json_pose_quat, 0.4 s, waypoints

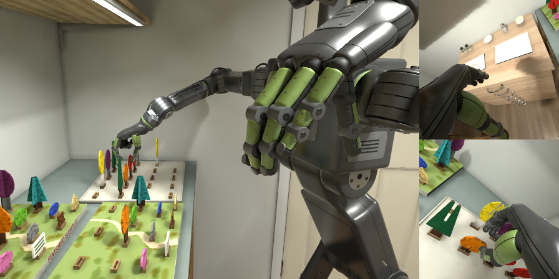R 441 -475 954, 13 -4 -99, 94 -31 14, 26, tips 15 26 124, 23 67 125, 7 68 125, -10 40 66, -21 39 60. L 358 359 1204, 0 0 -100, -100 0 0, 96, tips 15 12 123, 21 -106 124, 4 -106 125, -13 -107 122, -28 -104 102. Base. Camera 553 587 1282, -36 -90 -24, -93 37 2
{"right": {"position": [0.441, -0.475, 0.954], "rotation": [0.053, 0.810, 0.583, 0.043], "gripper": 0.026, "thumb": [0.015, 0.026, 0.124], "index": [0.023, 0.067, 0.125], "middle": [0.007, 0.068, 0.125], "ring": [-0.010, 0.040, 0.066], "little": [-0.021, 0.039, 0.060]}, "left": {"position": [0.358, 0.359, 1.204], "rotation": [0.000, 0.707, -0.707, -0.001], "gripper": 0.096, "thumb": [0.015, 0.012, 0.123], "index": [0.021, -0.106, 0.124], "middle": [0.004, -0.106, 0.125], "ring": [-0.013, -0.107, 0.122], "little": [-0.028, -0.104, 0.102]}, "base": [0.000, 0.000, 0.000]}

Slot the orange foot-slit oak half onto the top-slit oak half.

{"right": {"position": [0.442, -0.473, 0.954], "gripper": 0.027, "index": [0.023, 0.068, 0.125], "ring": [-0.010, 0.041, 0.065]}, "base": [0.000, 0.000, 0.001]}
